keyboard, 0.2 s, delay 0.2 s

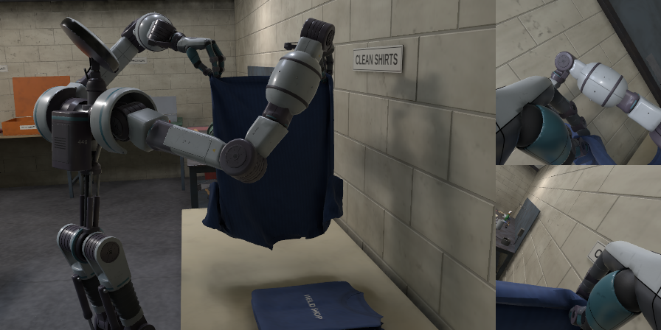R 265 63 1681, 17 87 47, 31 -50 81, 1, tips 22 48 151, 25 71 155, 6 68 154. L -115 40 1630, 44 88 -17, -82 47 33, 0, tips 23 -51 152, 34 -68 155, 6 -63 153. Base. Camera 774, -1 22 98, 100 3 0

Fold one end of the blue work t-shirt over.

R> d1 r2 s5 x1 L> r3 s4
